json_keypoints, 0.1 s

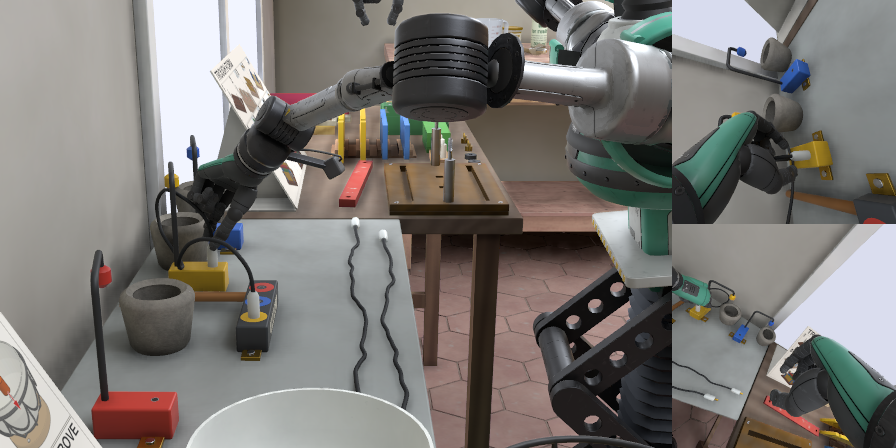R 414 -267 1217, 0 0 -100, 100 0 0, 15, tips 15 26 125, 15 69 126, 7 43 74, -10 40 66, -21 39 60. L 633 31 931, 42 22 -88, -47 88 0, 15, tips 15 -26 124, 15 -68 125, 7 -43 74, -10 -41 65, -21 -40 59. Base. Camera 321 1241 1343, 10 -95 -30, -99 -11 -1
{"right": {"points": [413.9, -267.1, 1337.4, 396.2, -267.5, 1217.4, 431.4, -267.4, 1217.4], "thumb": [15.1, 25.6, 124.6], "index": [15.0, 68.6, 125.9], "middle": [6.6, 43.1, 74.5], "ring": [-9.7, 40.3, 66.1], "little": [-21.3, 39.2, 59.7]}, "left": {"points": [582.6, 4.3, 1036.5, 624.7, 46.5, 930.8, 641.3, 15.7, 930.9], "thumb": [14.7, -25.8, 124.0], "index": [15.2, -68.2, 124.8], "middle": [6.6, -43.5, 74.0], "ring": [-9.8, -40.9, 64.7], "little": [-21.5, -39.6, 58.6]}, "base": [0.0, 0.0, 0.000]}

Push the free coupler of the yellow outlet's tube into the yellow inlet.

{"right": {"points": [414.3, -267.1, 1337.1, 396.6, -267.5, 1217.1, 431.7, -267.4, 1217.1], "thumb": [15.1, 25.7, 124.6], "index": [14.8, 68.4, 125.9], "middle": [6.5, 43.2, 73.8], "ring": [-9.8, 40.5, 65.5], "little": [-21.5, 38.8, 59.9]}, "left": {"points": [580.3, 3.1, 1037.9, 622.2, 45.4, 932.3, 638.9, 14.4, 932.4], "thumb": [14.8, -25.4, 124.1], "index": [14.6, -67.9, 124.8], "middle": [6.6, -43.5, 73.2], "ring": [-9.8, -39.9, 65.9], "little": [-21.5, -38.6, 59.6]}, "base": [0.1, 0.0, 0.000]}
